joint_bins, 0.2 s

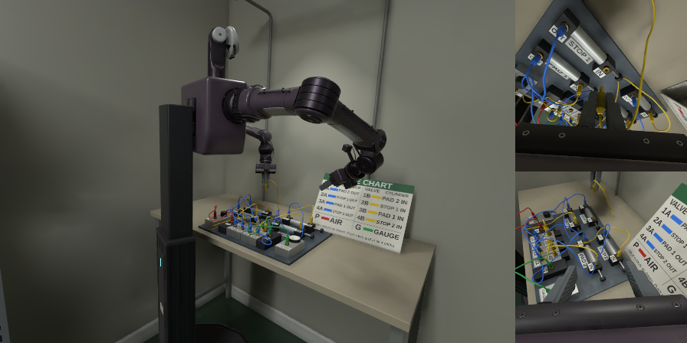R joints 81 92 -100 102 -50 49 20, 399 -316 1129, 10 82 -56, 99 -6 9, 70. L joints 83 50 -104 99 -63 15 22, 424 156 1029, -20 -36 -91, 89 -45 -1, 12. Torso joints 913. Base. Camera -381 -991 1339, 54 83 -16, 84 -54 4

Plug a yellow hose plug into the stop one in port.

128 128 128 128 128 128 128 161 108 119 130 110 147 145 118 0 128 128 128 128
